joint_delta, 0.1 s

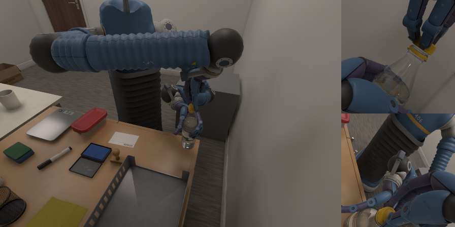R joints 110 17 -91 71 131 -108 -109, 766 1 267, 7 0 -100, -98 18 -7, 26, tips 15 21 145, 24 64 142, 6 62 142, -9 36 58. L joints 49 21 -52 118 -21 -79 138, 781 -29 158, 78 -58 -22, -60 -80 -3, 45, tips 14 -2 145, 23 -67 142, 5 -58 142, -11 -69 138. Torso joints 240. Camera 1141 -300 609, -68 38 -63, 47 88 2

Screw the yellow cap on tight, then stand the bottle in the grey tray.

R498502501503498505501485t502525498i498489497m500490496r500499500 L501500500501502498497485t502490501i499509498m500504499r500503500
